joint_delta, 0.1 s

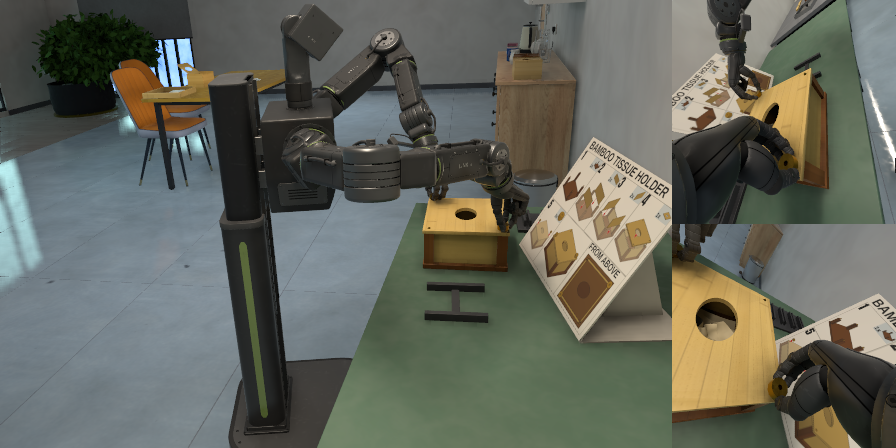R joints 122 72 -124 116 96 -45 1, 485 -254 111, 0 1 -100, 76 65 0, 13, tips 5 27 103, 21 52 105, 5 52 105, -9 35 48, -18 35 43. L joints 129 24 -126 129 77 -25 48, 375 -26 111, 0 1 -100, -41 91 1, 15, tips 13 -26 104, 20 -53 105, 5 -55 105, -8 -35 48, -18 -35 43. Torso joints 595. Base. Camera 111 -1396 592, 1 93 -37, 100 -3 -6

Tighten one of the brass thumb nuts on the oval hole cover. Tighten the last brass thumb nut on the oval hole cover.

R490508516523430492602488t517518493i497489496m500491496r500500500l501499500 L500502493485588527368486t500477490i498511496m500514494r499499499l500500499 B500500500
